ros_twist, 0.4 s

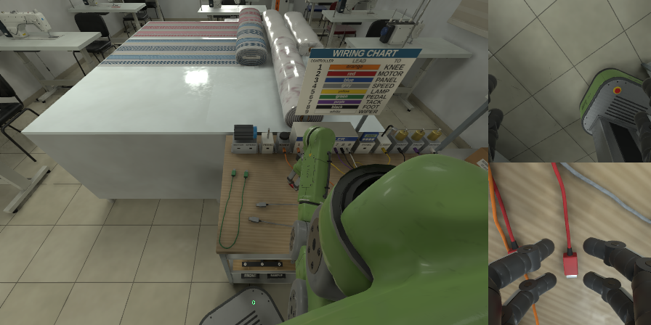R 369 -462 57, 3 0 -100, -2 100 0, 25, tips 19 -21 146, 18 20 147, -18 21 147, -18 -21 147. L 299 499 26, 0 0 -100, 38 -93 0, 126, tips 18 74 147, 18 -74 147, -18 -74 147, -18 74 147. Base. Head -30 50. Camera 99 -39 715, 56 -32 -76, -50 -87 0

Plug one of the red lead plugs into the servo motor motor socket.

right_twist: {linear: {x: 0.000, y: -0.004, z: -0.084}, angular: {x: 0.00, y: -0.01, z: 0.06}}
right_gripper: {position: 0.025}
right_thumb: {thumb_x: 0.000, thumb_y: 0.000, thumb_z: 0.000}
right_index: {index_x: 0.000, index_y: 0.000, index_z: 0.000}
right_middle: {middle_x: 0.000, middle_y: 0.000, middle_z: 0.000}
right_ring: {ring_x: 0.000, ring_y: 0.000, ring_z: 0.000}
left_twist: {linear: {x: 0.000, y: 0.000, z: 0.000}, angular: {x: 0.00, y: 0.00, z: 0.00}}
left_gripper: {position: 0.126}
left_thumb: {thumb_x: 0.000, thumb_y: 0.000, thumb_z: 0.000}
left_index: {index_x: 0.000, index_y: 0.000, index_z: 0.000}
left_middle: {middle_x: 0.000, middle_y: 0.000, middle_z: 0.000}
left_ring: {ring_x: 0.000, ring_y: 0.000, ring_z: 0.000}
cmd_vel: {linear: {x: 0.000, y: 0.000}, angular: {z: 0.000}}
head: {pan: 0.00, tilt: 0.00}
